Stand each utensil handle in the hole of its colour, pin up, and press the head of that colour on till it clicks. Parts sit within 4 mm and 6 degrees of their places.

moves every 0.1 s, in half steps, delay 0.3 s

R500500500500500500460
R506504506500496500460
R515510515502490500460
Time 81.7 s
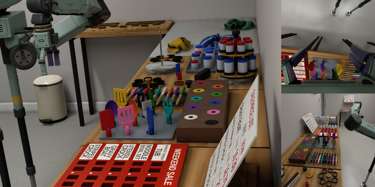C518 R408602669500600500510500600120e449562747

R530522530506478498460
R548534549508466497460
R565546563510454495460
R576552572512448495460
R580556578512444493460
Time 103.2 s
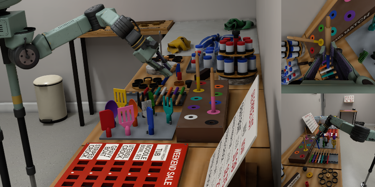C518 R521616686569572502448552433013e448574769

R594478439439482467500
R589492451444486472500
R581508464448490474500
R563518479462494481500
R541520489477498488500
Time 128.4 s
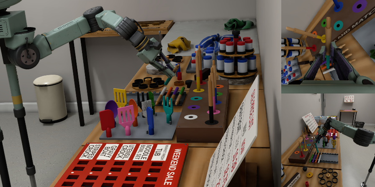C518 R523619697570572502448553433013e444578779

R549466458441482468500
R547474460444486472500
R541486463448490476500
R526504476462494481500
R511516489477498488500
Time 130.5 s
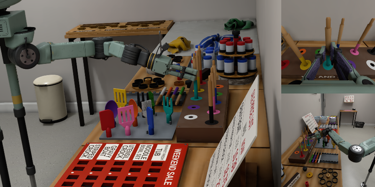C518 R539622681592533480479500402013e448609777

R500500500
hold
R500500500500500500510
R500500502500500500507
hold
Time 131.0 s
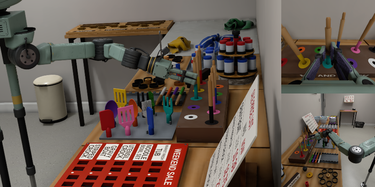C518 R539624681592533480479500402013e448610777

R500500500
R498500500
R486498501
R472494506504500502500
R457492509523502510500
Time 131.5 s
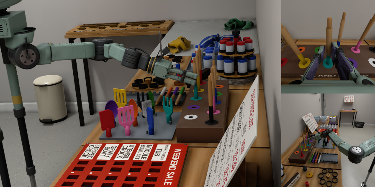C518 R539624681592533480479500402020e448610777

R449492510541506517500
R443494510554510524500
R443496514558514530500e499396492
R443498520561518533500
R444502524559522534500
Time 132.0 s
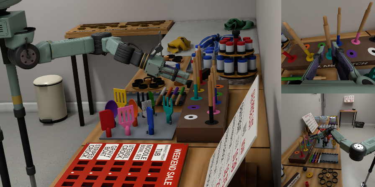C518 R529623684588545487475521406020e448598778

R446508530557524536500
R453514536553526538500
R459520541553528540500
R467524545549532540500
R475528546545534543500
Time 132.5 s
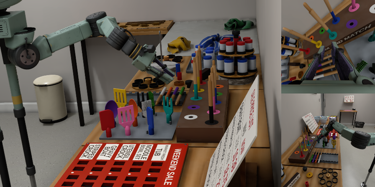C518 R515624691570571501448553433020e445578777

R482530550542534545500
R486534549540536545500
R488536549536538547500
R489536545532540548500
R489538545528540548500
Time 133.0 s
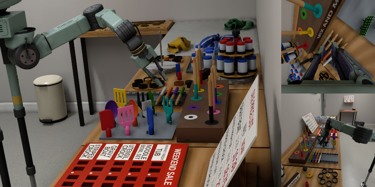C518 R509631703543588517415547475020e444572775

R491540539524538546500
R492538533519536543500
R496530520512526531500
R497524510508518521500
hold
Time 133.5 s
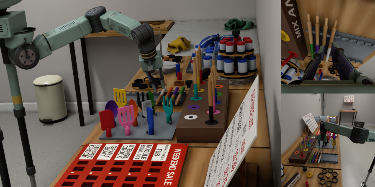C518 R507641714514595529402510514020e448576771

R500504500
R500500500500500500500
R500500500
hold
hold
R500506500
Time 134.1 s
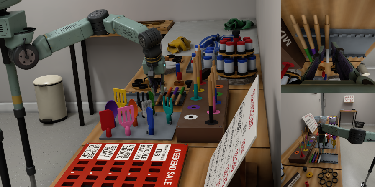C518 R507644715507595531403500522020e449578769

R500512500
R500524500
R500532500
R500530500
R500520498500500500480
R504508498
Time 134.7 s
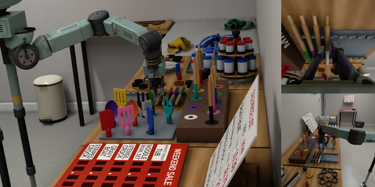C518 R507648715507595532403500522020e450580769

R506502500
R504500500
R502500500
hold
hold
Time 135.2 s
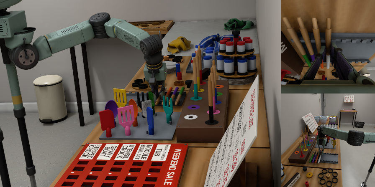C518 R507651715507595532403500522013e450581768

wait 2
R500486500500498498500
R502470496498494494500
R506448479493484481500
R513438461487474467500e492474503
R517436439483466457500
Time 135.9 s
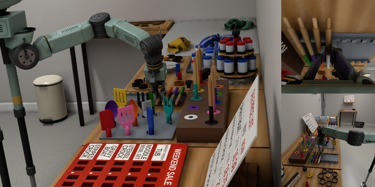C518 R508649715508595531402501521013e450580769

R522442422478462452500
R526448414472460452500
R527450410468460452500
R527452410464462453500
R527456408460464455500
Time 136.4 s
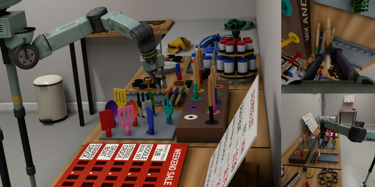C518 R511634701532592523406534493013e449573766

R527458408457466457500
R527458406453466457500
R527458406451468460500
R529458404449470460500
R527462408447474464500
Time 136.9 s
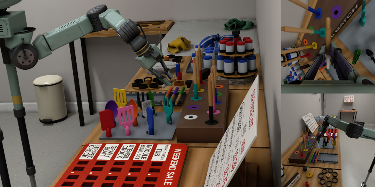C518 R518622677560580508434555449013e451572757

R527464406443478464500
R529466404439480467500
R527470406441482468500
R525478412444486472500
R522488422450490476500
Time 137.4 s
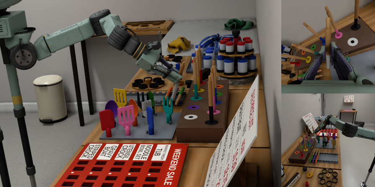C518 R524612653582557492466537413013e455578744

R516506449463494483500
R508518473477498490500
R504518494490500495500
hold
hold
